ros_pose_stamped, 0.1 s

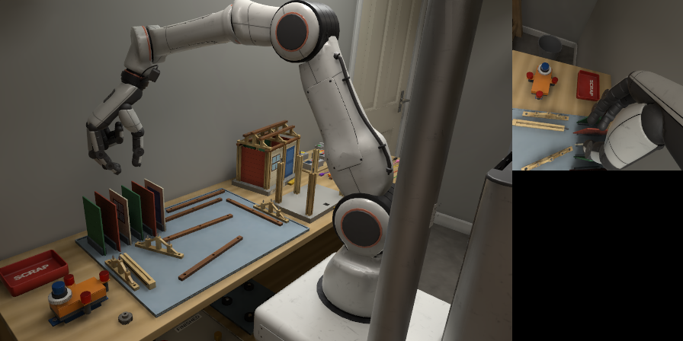R 639 175 273, -12 -18 -98, 43 88 -21, 28, tips 21 42 176, 34 90 178, 8 91 178, -14 57 93, -31 55 85. Base. Camera -208 623 616, 63 -69 -36, -73 -68 4
pose: {position: {x: 0.6390, y: 0.1746, z: 0.2730}, orientation: {x: -0.224, y: -0.969, z: 0.102, w: 0.036}}
gripper: {position: 0.0277}
thumb: {thumb_x: 0.0211, thumb_y: 0.0419, thumb_z: 0.1764}
index: {index_x: 0.0336, index_y: 0.0904, index_z: 0.1781}
middle: {middle_x: 0.0084, middle_y: 0.0914, middle_z: 0.1776}
ring: {ring_x: -0.0144, ring_y: 0.0575, ring_z: 0.0934}
little: {little_x: -0.0307, little_y: 0.0552, little_z: 0.0846}
base: {forward: 0.0000, left: 0.0000, turn_left: 0.000}

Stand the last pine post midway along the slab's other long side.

pose: {position: {x: 0.6335, y: 0.1838, z: 0.2629}, orientation: {x: -0.329, y: -0.939, z: 0.097, w: 0.035}}
gripper: {position: 0.0284}
thumb: {thumb_x: 0.0214, thumb_y: 0.0423, thumb_z: 0.1764}
index: {index_x: 0.0336, index_y: 0.0904, index_z: 0.1782}
middle: {middle_x: 0.0084, middle_y: 0.0916, middle_z: 0.1776}
ring: {ring_x: -0.0140, ring_y: 0.0574, ring_z: 0.0927}
little: {little_x: -0.0302, little_y: 0.0553, little_z: 0.0846}
base: {forward: -0.0001, left: -0.0001, turn_left: 0.000}
